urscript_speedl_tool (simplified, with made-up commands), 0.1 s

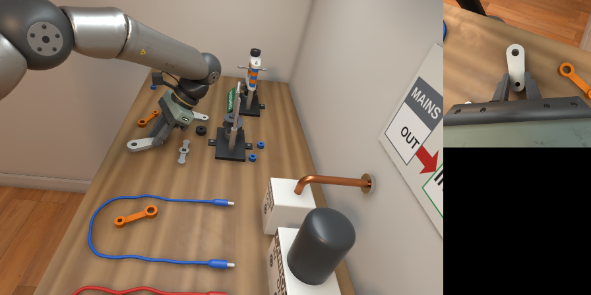R -128 473 578, -53 81 -25, -42 0 91, 26. Base. Camera 493, 7 64 76, 99 -10 0

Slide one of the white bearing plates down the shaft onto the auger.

speedl(in_tool([0.052, -0.001, -0.073, 0.00, 0.00, 0.00]), a=5)
rq_move(253)
set_base([0.000, 0.000, 0.00])
